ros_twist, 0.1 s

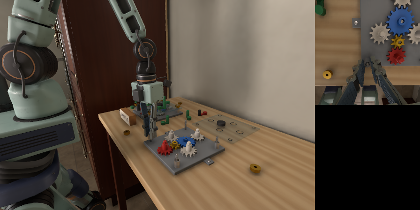R 326 -129 52, 1 -1 -100, 20 -98 1, 17. Base. Camera 61 -583 332, 52 79 -32, 82 -56 -4

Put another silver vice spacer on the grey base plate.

twist: {linear: {x: 0.000, y: 0.000, z: -0.027}, angular: {x: 0.00, y: 0.00, z: 0.00}}
gripper: {position: 0.009}
cmd_vel: {linear: {x: 0.000, y: 0.000}, angular: {z: 0.00}}
